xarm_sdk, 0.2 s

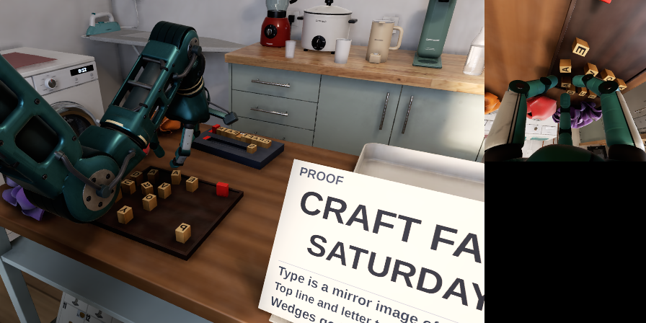R 513 64 74, -12 29 -95, -98 10 15, 29, tips 0 -23 152, 20 11 152, -20 11 152. Base. Camera 1 -355 406, 79 39 -47, 45 -89 2
arm.set_servo_cartesian([512.8, 63.7, 74.1, 170.7, 15.6, -98.5])
arm.set_gripper_position(168)
arm.move_thumb(0.0, -23.4, 152.2)
arm.move_index(19.7, 11.4, 152.3)
arm.move_middle(-19.6, 11.3, 151.9)
base.move(0.0, 0.0, 0.0)

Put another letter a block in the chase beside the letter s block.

arm.set_servo_cartesian([512.8, 63.7, 62.3, 170.8, 15.6, -97.7])
arm.set_gripper_position(181)
arm.move_thumb(0.0, -24.2, 152.2)
arm.move_index(20.7, 12.2, 152.3)
arm.move_middle(-20.6, 12.2, 151.9)
base.move(0.2, 0.0, 0.0)
